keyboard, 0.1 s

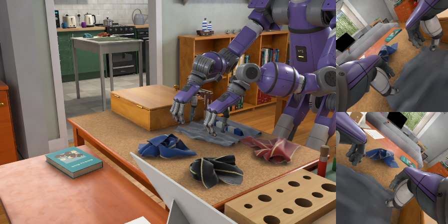R 68 412 1216, 0 100 0, -76 0 -66, 31, tips 15 24 124, 21 70 126, 4 70 126, -12 70 122. L 169 412 1100, 0 100 0, 91 0 41, 31, tips 15 -24 125, 21 -70 125, 4 -70 125, -13 -71 122. Base. Camera 1239, 0 30 95, 100 1 0

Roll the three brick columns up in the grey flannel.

R> a1 f3 L> d2 f3 w1 q1 x1
